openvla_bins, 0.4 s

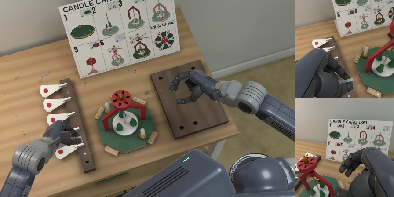R 91 -14 1165, -66 43 61, -32 -90 29, 29, tips 15 25 124, 24 69 125, 6 69 125, -10 40 66, -21 39 59. L -227 126 1217, 51 31 80, 31 80 -51, 0, tips 16 -39 125, 17 -55 126, 6 -44 67, -10 -42 59, -21 -41 54. Base. Camera 1307, -1 -44 -90

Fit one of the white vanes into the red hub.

128 128 128 128 128 128 79 128 128 128 128 128 128 128 128 128 128 128 128 128 128 128 138 73 86 101 122 132 0 128 127 128 128 129 128 128 128 126 128 127 126 128 127 126 128 128 128
